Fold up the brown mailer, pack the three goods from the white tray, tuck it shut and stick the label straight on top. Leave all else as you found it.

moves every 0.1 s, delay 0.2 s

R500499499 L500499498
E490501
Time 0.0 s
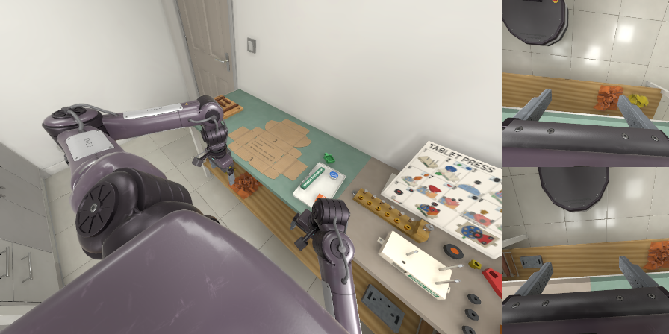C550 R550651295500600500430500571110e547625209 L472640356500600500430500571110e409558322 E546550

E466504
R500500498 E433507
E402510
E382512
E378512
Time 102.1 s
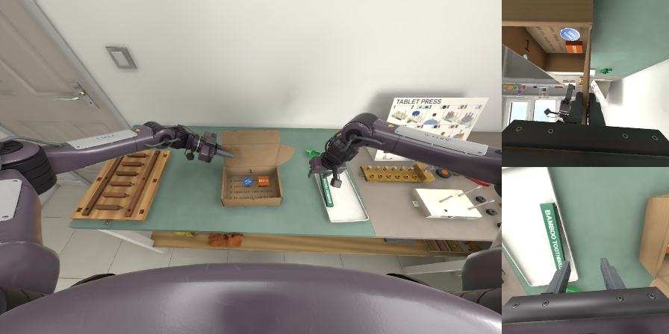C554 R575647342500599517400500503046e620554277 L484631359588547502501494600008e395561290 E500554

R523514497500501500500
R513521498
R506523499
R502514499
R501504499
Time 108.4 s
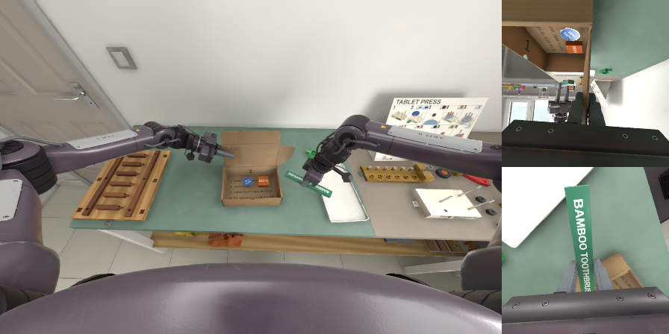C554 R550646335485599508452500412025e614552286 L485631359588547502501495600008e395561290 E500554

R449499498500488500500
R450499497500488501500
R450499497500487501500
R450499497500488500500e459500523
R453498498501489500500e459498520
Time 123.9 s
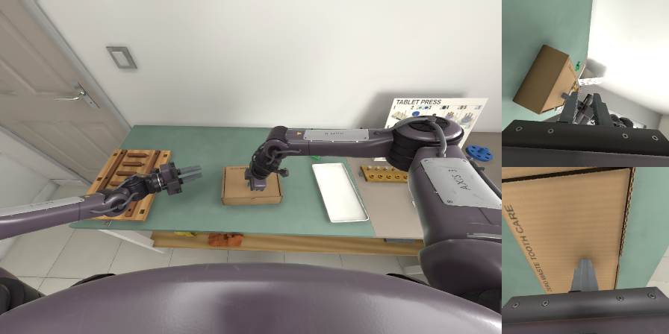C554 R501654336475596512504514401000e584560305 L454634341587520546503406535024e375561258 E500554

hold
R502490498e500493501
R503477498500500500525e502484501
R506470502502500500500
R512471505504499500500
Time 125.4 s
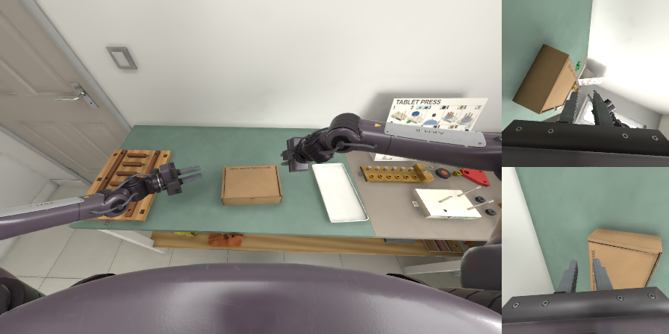C554 R538629354475582552506555417025e618548281 L454634340587520546503406535024e375561258 E500554

R544483520516500500500
R544484520516500500500
R544483520516499500500
R544483519515499500500
R544483519515500500500
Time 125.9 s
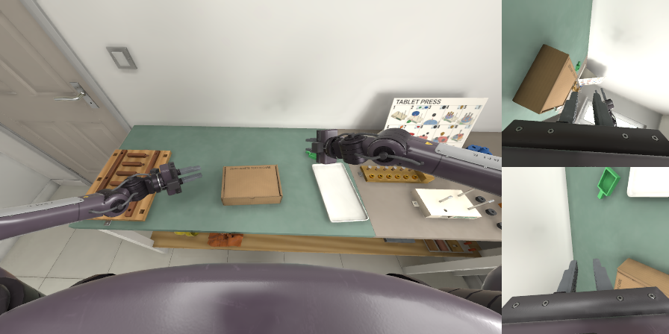C554 R563620366474562574507578437025e629551261 L454634341587520546503406535024e375561258 E500554

R544483519516500500500
R543482518516499500500
R541483517515499500500
R535485515513500500500
R528488511510500500500
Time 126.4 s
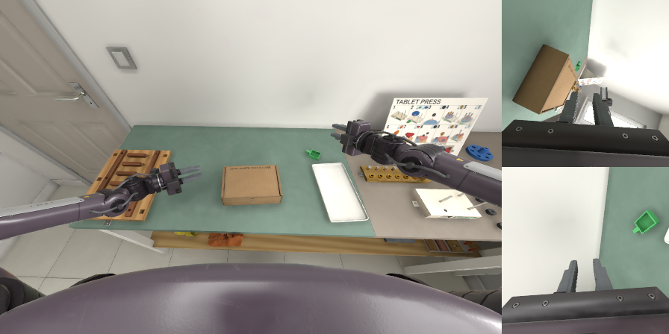C554 R587610377473538588508592462025e631552251 L454634341587520546503406535024e375561259 E500554

R515493505506500500500
hold
R499499499
hold
hold
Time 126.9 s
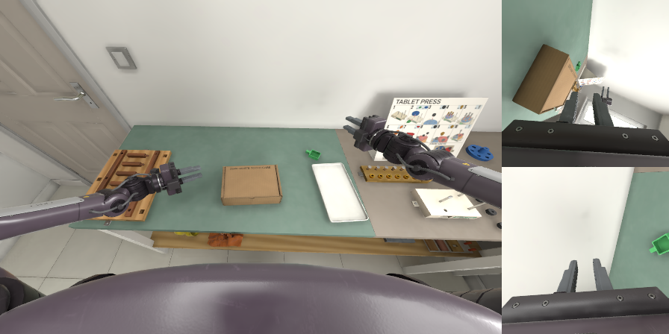C554 R595607381473529592508596472025e631553250 L454634341587520546503406535024e375561258 E500554

hold
R499500499
hold
R499499499
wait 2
B500498499
B500494497
B500487493
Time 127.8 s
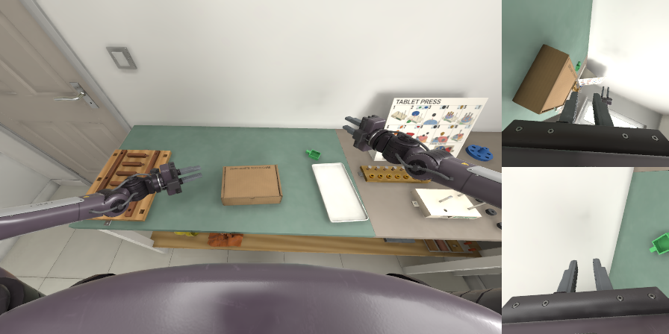C554 R594607381473530592508596471025e632553251 L454634341587520546503406535024e375561258 E500554

B500480490
B500474486
R504501498500500500500 B500468483
B500462480
B500457477
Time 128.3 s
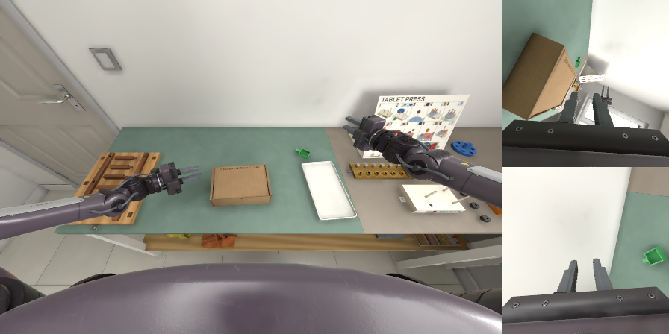C554 R595607381473530592508595471025e632553251 L454634341587520546503406535024e375561258 E500554

B500452474
B500448473
B499444471
B499442469
B499439467
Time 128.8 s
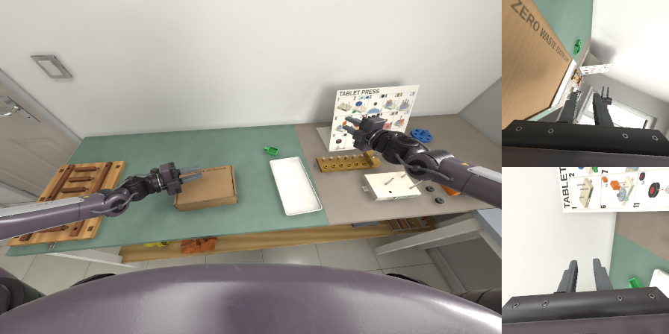C554 R594607380473530592508595471025e629553252 L454634340587520546503406535024e372561257 E500554

B499437466
B499436466
B499436466
B499436466
B499437467
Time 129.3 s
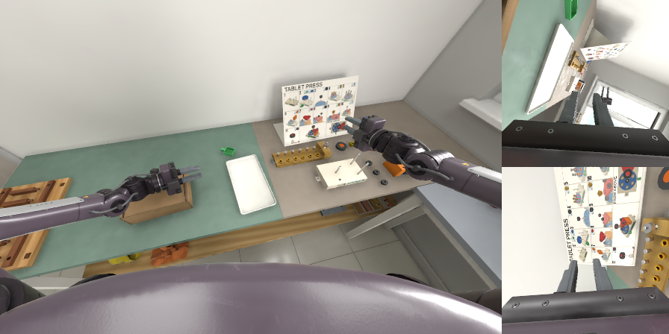C554 R594607380473530592508595471025e631553250 L454634340587520546503406535024e375561258 E500554

B499439467
B499441468
B500444470
B500448473
B500452475
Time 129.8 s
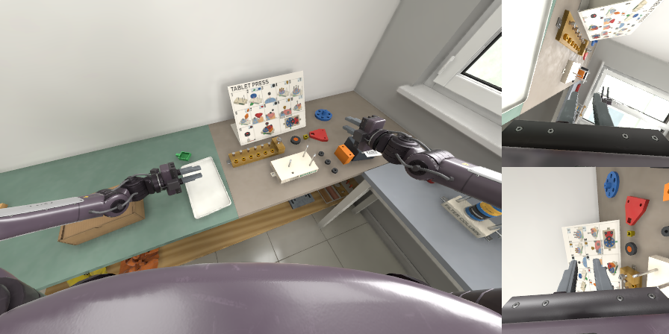C554 R594607380473530592508595471025e631553250 L453634340586520546503406535024e374561258 E500554

B499457477
B500462479
B500467482
B500473486
B500480490
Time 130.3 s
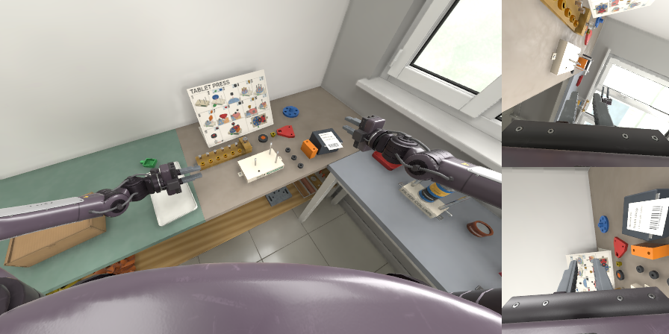C554 R594607380473530592508595471025e631553251 L453634341586520546503406535024e374561258 E500554

B500487493
B500493496
hold
hold
hold
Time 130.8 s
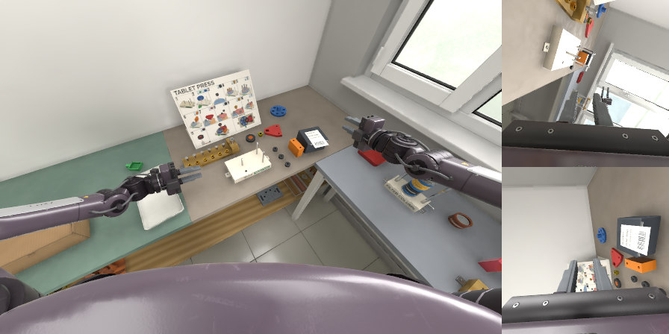C554 R594607380473530592508595471025e631553251 L453634341586520546503406535024e374561258 E500554

hold
hold
R501509499
R500519498
R499529498
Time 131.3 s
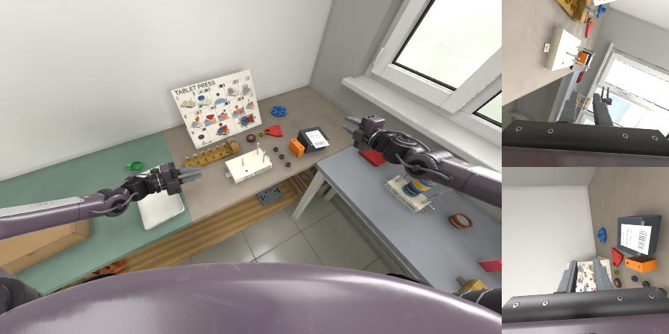C554 R594609381473530592508595471025e631553251 L453634341587520546503406535024e375561259 E500554

R499535499
R500538499
R500537498501500500500
R500530498
R500522498
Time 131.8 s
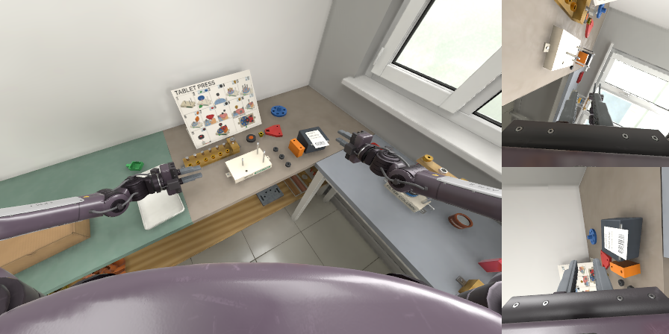C554 R594628380473529592508596472025e628559260 L454634341587520546503406535024e375561258 E500554

R500511499
hold
hold
hold
hold
hold
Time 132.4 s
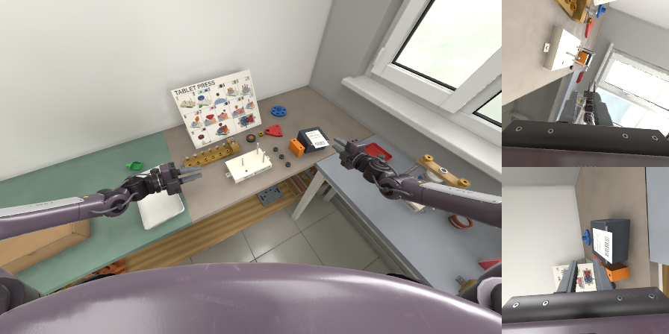C554 R594635380473529592508596472025e627562263 L454634341587520546503406535024e375561258 E500554

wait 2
R499509502
R498521505e489511520
R497529507
R497530510
R497526510
R497518510
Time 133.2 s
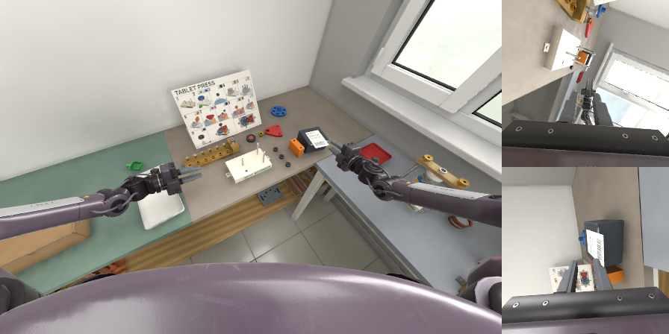C554 R594643383473529592508596472025e623567269 L454634341587520546503406535024e375561259 E500554

R496511512
R495505515
R495502516
R495500514
R497499508
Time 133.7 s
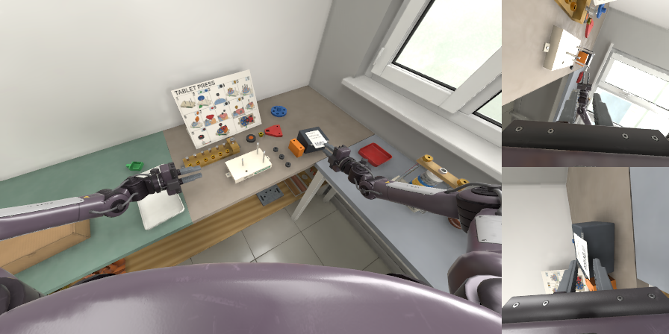C554 R592653390473529592508596472025e615576277 L454634340587520546503406535024e375561258 E500554

hold
hold
R500498498500500500496
hold
hold
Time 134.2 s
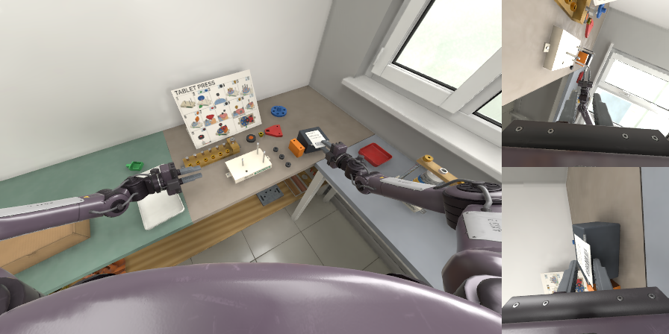C554 R590653394473529592508596472025e613577279 L454634340587520546503406535024e375561258 E500554

hold
R500499499500500500496
hold
R500499499500500500496
hold
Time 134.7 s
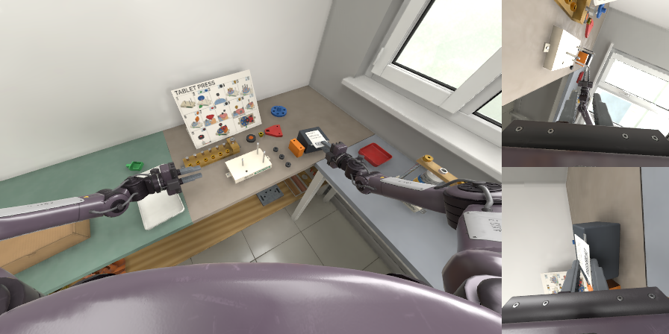C554 R590653394473529592508596472017e613577279 L454634340587520546503406535024e375561258 E500554

R500499499500500500497
hold
R500499499500500500497
hold
R500499498500500500497
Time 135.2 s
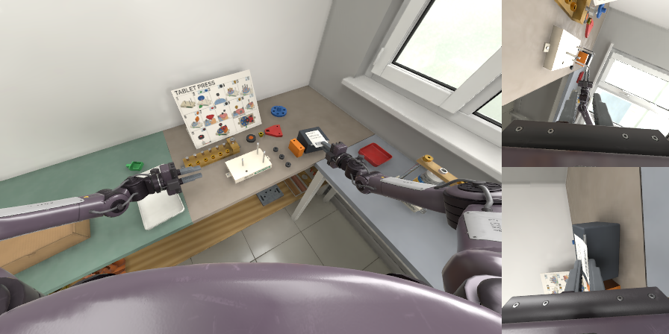C554 R591653394473529592508596472004e613577279 L454634340587520546503406535024e375561258 E500554

hold
hold
R501488495500500500500
R502474492
R503460489
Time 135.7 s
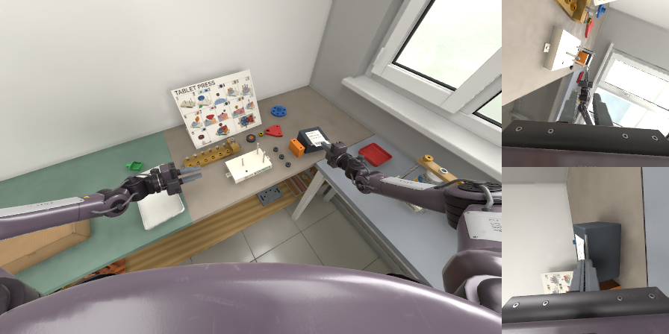C554 R591652394473529592508596472000e614575278 L454634340587520546503406535024e375561258 E500554

R503452489e520468484
R503449489
R502448490
R503448490
R503449489
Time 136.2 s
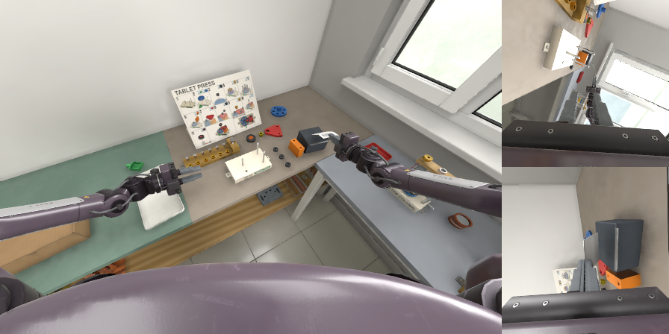C554 R592629389473529592508596472000e626559266 L454634340587520546503406535024e375561258 E500554

R502456490
R501466492
R501481496
hold
hold
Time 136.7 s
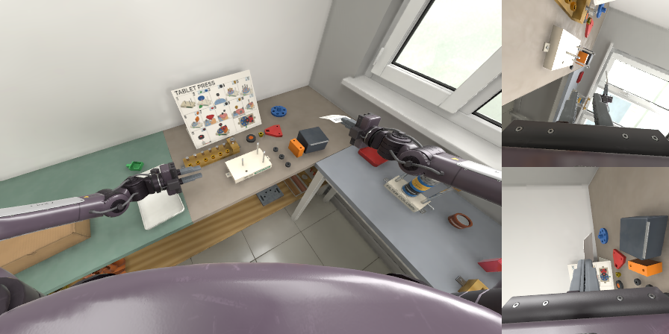C554 R593605385473529592508596472000e631553254 L454634341587520546503406535024e375561259 E500554

hold
hold
B499504501
B496510504
B494518507
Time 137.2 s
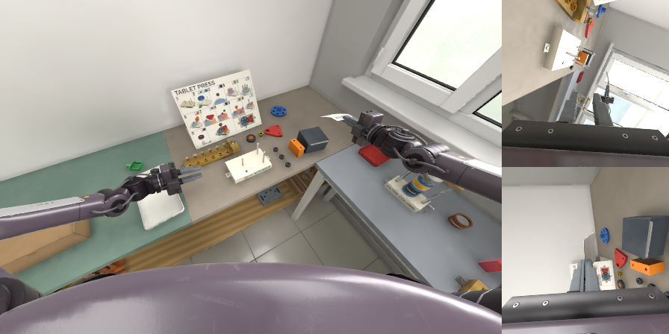C554 R593605384473529592508596472000e630553254 L453634340587520546503406535024e374561258 E500554

B491525509
B489531511
B487537514
B485543516
B483548517
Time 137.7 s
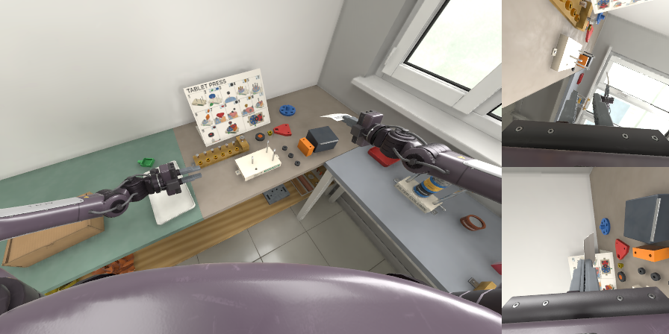C554 R593605384473529592508596472000e628553253 L453634340586520546503406535024e372561256 E500554

B481552519
B479556521
B478559522
B477562523
B477564523
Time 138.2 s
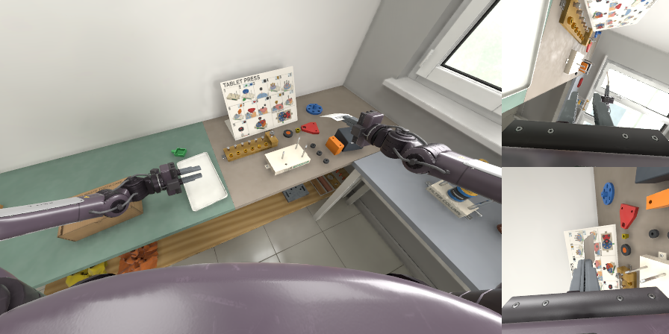C554 R593606384473529592508596472000e627553253 L453634340586520546503406535024e370561256 E500554

B476565524
B476565524
B476564524
R500498498 B477563523
B477561523
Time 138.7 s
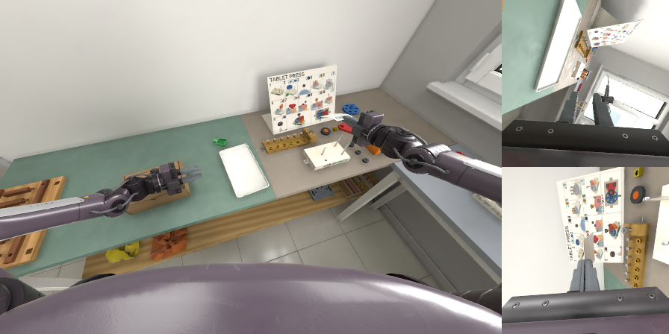C554 R593605384473529592508596472000e627553253 L454634340587520546503406535024e371561256 E500554

B478559522
B480555520
B482551519
B484545517
B486540515
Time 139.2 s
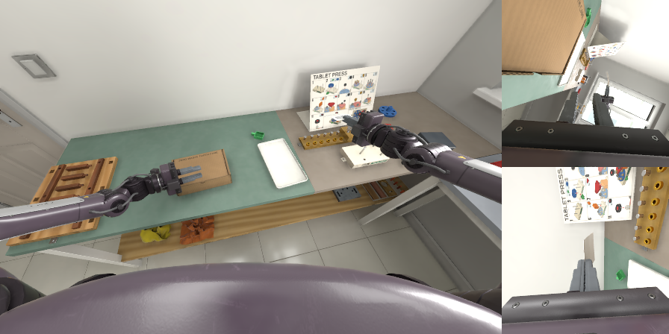C554 R594605385473529592508596472000e629553254 L454634341587520546503406535024e372561257 E500554

B487535513
B490529510
B492522508
B495516506
B497508503
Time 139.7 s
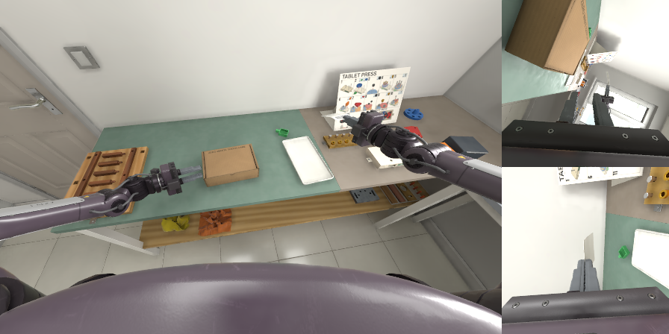C554 R594605385473529592508596472000e632553254 L454634341587520546503406535024e376561259 E500554

hold
hold
hold
hold
hold
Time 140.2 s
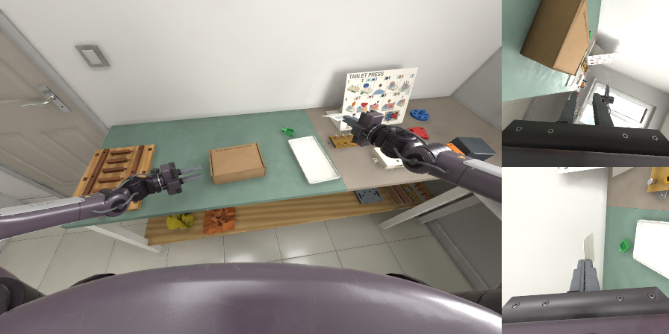C554 R594606385473529592508596472000e631553254 L454634341587520546503406535024e375561259 E500554

R486502496 L498500503496497502476
R473506493 L500501509492494505500
R463510492500501500500 L501501513490492506500
R456512491 L500502515488491507500
R453513489500501500500 L500502515486490508500
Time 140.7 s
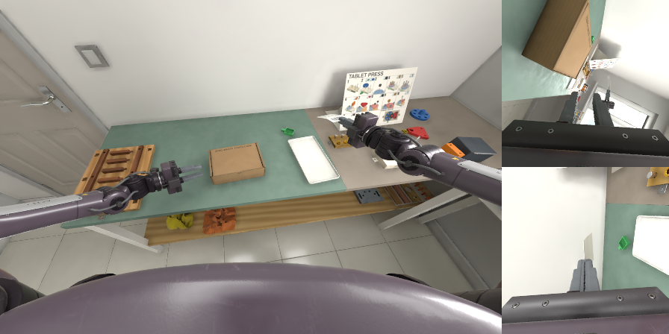C554 R586607383473529592508596472000e630554256 L454634344582528549505410543024e374559258 E500554

R453512489 L500501514486490508500
R453512489500501500500e489508526 L499502514487490508500
R453513489e487508528 L499502514487490508500
R452512490500501500500e484511530 L500502514487490508500
R453513490 L500501514487490508500
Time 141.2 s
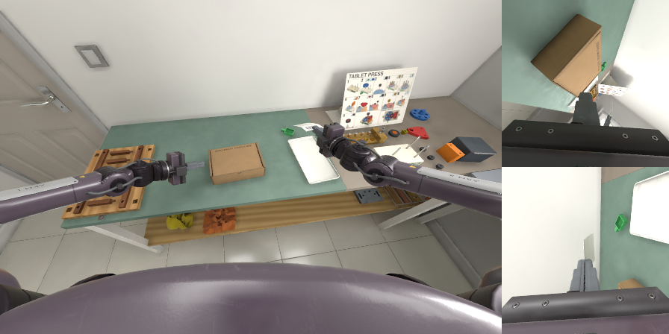C554 R559615377475529592507596472000e625559268 L453636352567552553507425565000e375556261 E500554

R453513489500501500500 L500500514487490508500
R453512489 L499501513487490508500
R453512489501501500500e471519530 L499501513487490508500
R454512489e468519529 L500501512487490508500
R453513489500501500500e465519527 L500500512487490508500
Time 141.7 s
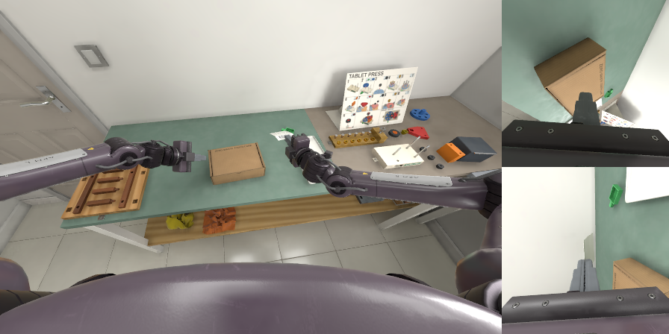C554 R535621373476530592507595471000e617566280 L453637360549572549503442582000e379553270 E500554

R453512490e462519525 L500501512486490508500
R453512489e460519522 L500501512486490508500
R454513489500501500500e458519519 L500500511487490508500
R454512489 L500500511487490508500e533491531
R455511489 L500499511487490507500
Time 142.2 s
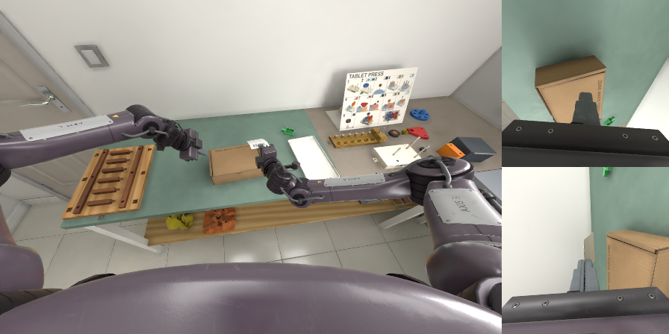C554 R506630367478529593507596471000e592578296 L453638368527590534491467594000e394548289 E500554

R462510490500501500500 L500499509489491507500
R471508492 L501499506491493506500
R485504494 L501499503
R497500497 L501499500499499501500
hold
